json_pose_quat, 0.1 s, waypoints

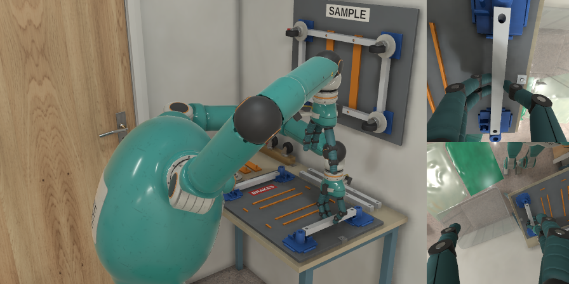R 366 -243 1191, 0 0 -100, 0 100 0, 126, tips 0 -75 146, 12 74 147, -12 74 147. L 518 -22 856, 1 -5 -100, 35 -93 5, 14, tips 0 15 144, 12 -16 146, -12 -16 146. Base. Camera -112 -1285 1691, 17 91 -38, 98 -20 -3
{"right": {"position": [0.366, -0.243, 1.191], "rotation": [0.001, 0.000, 1.000, 0.001], "gripper": 0.126, "thumb": [0.000, -0.075, 0.146], "index": [0.012, 0.074, 0.147], "middle": [-0.012, 0.074, 0.147]}, "left": {"position": [0.518, -0.022, 0.856], "rotation": [0.024, 0.983, 0.180, 0.003], "gripper": 0.014, "thumb": [0.000, 0.015, 0.144], "index": [0.012, -0.016, 0.146], "middle": [-0.012, -0.016, 0.146]}, "base": [0.000, 0.000, 0.000]}

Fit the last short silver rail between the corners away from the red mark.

{"right": {"rotation": [0.000, 0.000, 1.000, 0.000]}, "left": {"position": [0.518, -0.022, 0.845], "gripper": 0.000, "thumb": [0.000, -0.010, 0.131], "index": [0.012, 0.009, 0.134], "middle": [-0.012, 0.008, 0.135]}, "base": [0.001, 0.001, 0.000]}
